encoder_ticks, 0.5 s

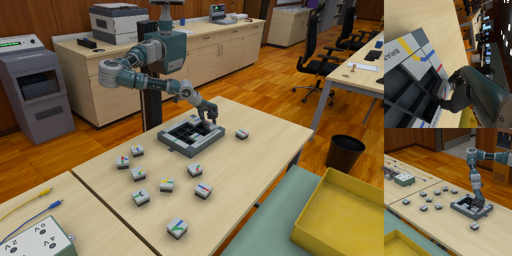R joints 91 72 -104 116 88 -35 -56, 518 -201 909, 53 -12 -84, 6 99 -10, 27, tips 15 17 125, 16 73 125, 6 45 63, -10 43 56, -22 42 51. Torso joints 662. Base. Camera 1041 -1069 1515, -50 69 -53, 79 61 4
3084,2870,866,3371,3045,1645,1408,27,15,17,125,16,73,125,6,45,63,-10,43,56,-22,42,51,662,0,0,2048

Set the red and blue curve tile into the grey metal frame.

3039,2923,863,3394,3051,1765,1346,12,17,37,121,18,57,121,6,45,63,-10,44,55,-21,41,52,662,0,0,2048
